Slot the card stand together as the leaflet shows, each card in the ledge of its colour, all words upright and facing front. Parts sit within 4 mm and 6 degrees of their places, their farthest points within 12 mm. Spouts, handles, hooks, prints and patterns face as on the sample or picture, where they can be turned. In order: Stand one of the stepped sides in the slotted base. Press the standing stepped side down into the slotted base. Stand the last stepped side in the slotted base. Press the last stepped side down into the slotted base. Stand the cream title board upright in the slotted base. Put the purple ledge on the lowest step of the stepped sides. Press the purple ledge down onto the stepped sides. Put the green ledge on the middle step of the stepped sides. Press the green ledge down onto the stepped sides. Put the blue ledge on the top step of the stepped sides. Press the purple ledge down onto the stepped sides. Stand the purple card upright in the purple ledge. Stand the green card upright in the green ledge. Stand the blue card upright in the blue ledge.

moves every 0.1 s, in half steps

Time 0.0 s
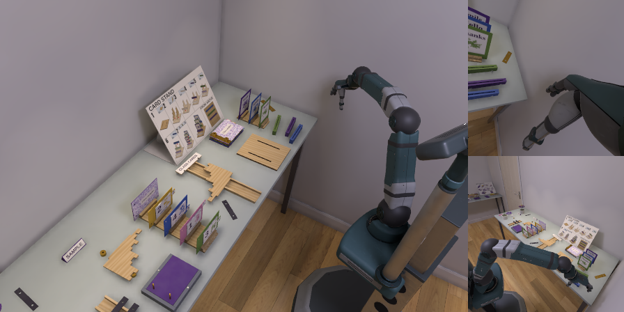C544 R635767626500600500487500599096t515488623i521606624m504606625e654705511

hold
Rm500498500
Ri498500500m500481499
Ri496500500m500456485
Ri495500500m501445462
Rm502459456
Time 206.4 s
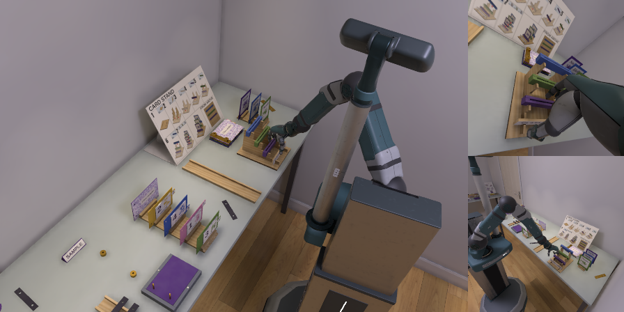C544 R560796573500600500452500588050t515503624i515591626m506544574e601670506

Rt500501500i500501500
Ri500502500
hold
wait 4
R500510500
R500522500500498498500
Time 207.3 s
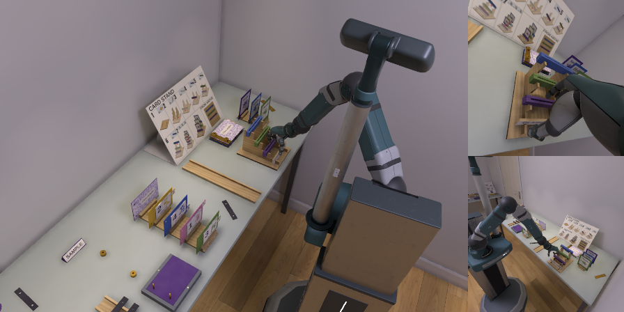C544 R560796573499600500453500588048t515504624i515591625m506544574e600671507

R500526500
R500522500
R502518500
R502516500
R500512500
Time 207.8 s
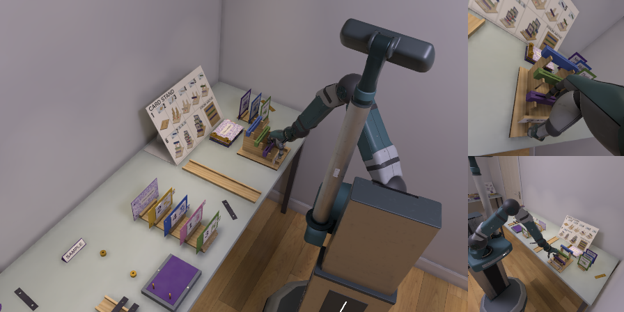C544 R560803573500600500452500588048t515504624i515591625m506544574e599674509

R500510500
R500508500
R500510500
R500510500
R500512498
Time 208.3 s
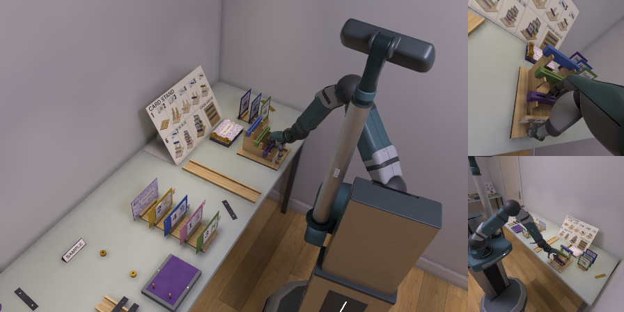C544 R560804573500600501452499588048t515504624i515590625m506544574e598675510

hold
R502512500
Ri501500500
hold
R502512498
R503516496
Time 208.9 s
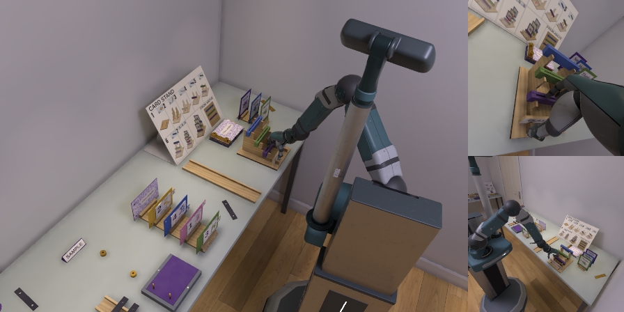C544 R560804573499600502452498588048t515504624i515590625m506544574e598676510

R503520496
R503524494
R503526496i501500501
R503526496i501500501
R505528497
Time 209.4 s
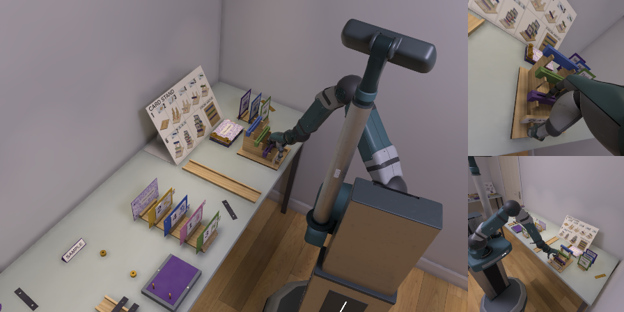C544 R560804572498600504452496588048t515504624i515591625m506544574e598676511

hold
R503530496
hold
Ri502499501
hold
Ri502498501
R502526498
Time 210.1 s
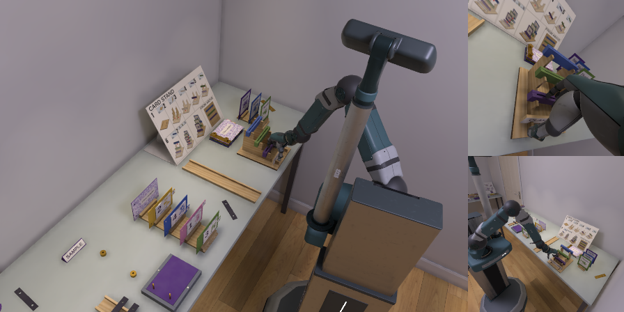C544 R560805572497600505452494588049t515504624i515591625m506544574e598676511

R502516502
R499502506
R499488506i502497501
R500474502
R500460500i500500499
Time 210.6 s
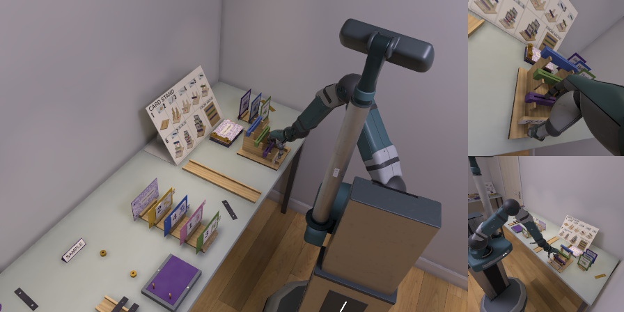C544 R560802573500600501452499588047t515504624i517589626m506544574e599674509

R500458498i499501499
R500468500i499502499
R500482500
Ri499501500
hold
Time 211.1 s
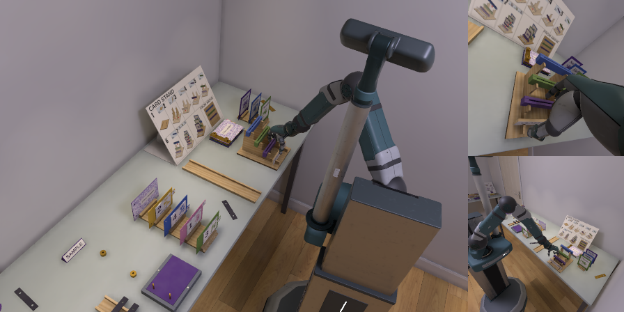C544 R560795573500600500452500588048t515504624i515591625m506544574e601670506

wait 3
Rt500499500i500501500m500500501
Rt500496500i502505500m500501510
Rt500490500i504510500m499513534
Rt500489499i505510500m498543547
Rt500490499i504509499m499557538
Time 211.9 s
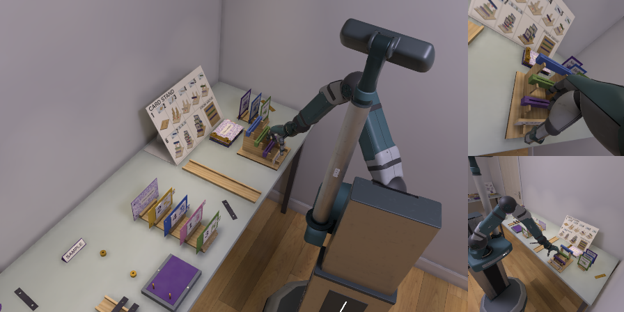C544 R560795573500600500452500588077t515494624i519602625m504569618e601670506

Rt500493499m499549516
Ri501503499m500521501
Rm500509499
hold
hold
hold
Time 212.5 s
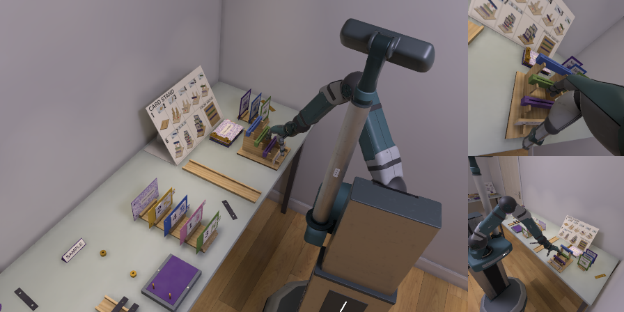C544 R560795573500600500452500588096t515488623i521606624m504606625e601670506

hold
hold
R500460500t500506501i500495501m500497500
R494424499500498500500t500516501i500484501m500488500
R468414496500492498500i500485501
R440436495501484496500t500512500i500488500m500488500
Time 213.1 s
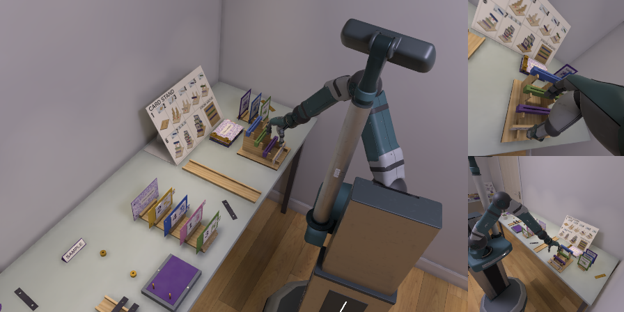C544 R556782572501600500449500586075t516503624i521591625m504595625e603664500

R415460497503478496500t500512500i500488500m500488500
R403478497503476496500t500514500i500488500m500488500
R400486492503476496500t500513500i500488500m500488500
R397488494505476497500t500510500i500488500m500488500
R397490494505476497500t500509500i500489500m500488500
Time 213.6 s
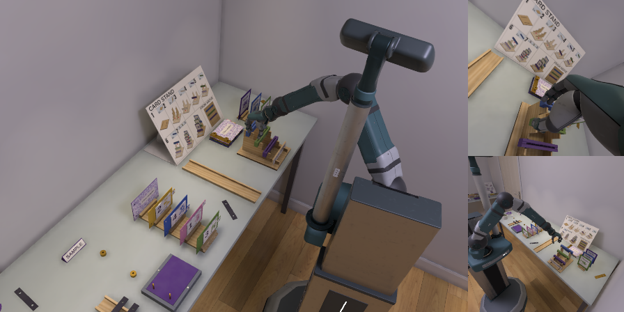C544 R532777572505600504432500573039t515520625i521572626m504576626e595667498

R396490492505478497500t500508500i500495500m500488500
R398488492505478497500t500503500i500496500m500494500
R398486492505478497500t500503500m500496500
R398488492505480497500t500503499i500495499m500499499
R404488493504482499500t499500500i500499500m500499500
